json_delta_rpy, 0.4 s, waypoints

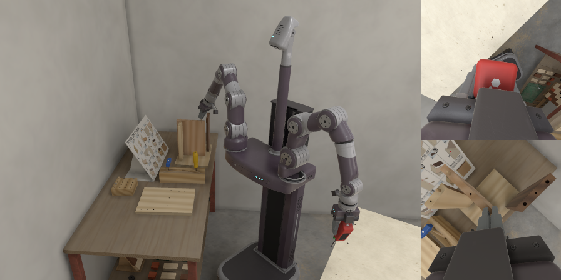R -56 -623 1068, 7 -49 -87, -99 -13 0, 6. L 89 480 943, 0 0 -100, 77 -64 0, 46. Base. Camera 1192 934 1908, -58 -68 -45, -76 65 0

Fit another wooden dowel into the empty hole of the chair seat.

{"right": {"position": {"x": 0.2, "y": -0.7, "z": -3.2}, "rotation": {"roll": 0.1, "pitch": 0.0, "yaw": 0.0}, "grip": 0.00}, "left": {"position": {"x": -0.1, "y": -0.5, "z": 1.3}, "rotation": {"roll": 0.1, "pitch": 0.0, "yaw": 0.0}, "grip": 0.38}}
